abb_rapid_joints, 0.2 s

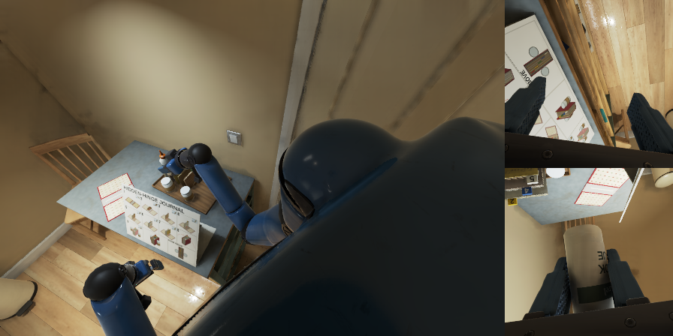R joints 3 15 123 20 -85 -16, 623 -174 390, 78 29 -56, -35 94 0, 41. L joints -17 -2 125 -1 -112 6, 420 118 203, 19 -4 -98, 17 99 0, 94. Torso joints 830. Base. Head -50 50. Camera 80 -60 902, 41 -49 -77, -77 -64 0
T_ROB_R: MoveAbsJ [3.5,15.0,123.1,19.9,-84.6,-15.8], vmax, fine, tool0;
T_ROB_R: g_MoveTo 41.2;
T_ROB_L: MoveAbsJ [-16.6,-2.1,125.2,-1.1,-111.8,6.2], vmax, fine, tool0;
T_ROB_L: g_MoveTo 94.0;
Set_torso [830.4];
Set_base [0.0,0.0,0.0];
Set_head [-50.0,50.4];

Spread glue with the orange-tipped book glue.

T_ROB_R: g_MoveTo 33.4;
T_ROB_L: MoveAbsJ [-16.5,-2.1,125.1,-1.1,-111.8,6.2], vmax, fine, tool0;
Set_base [1.0,-4.8,0.1];
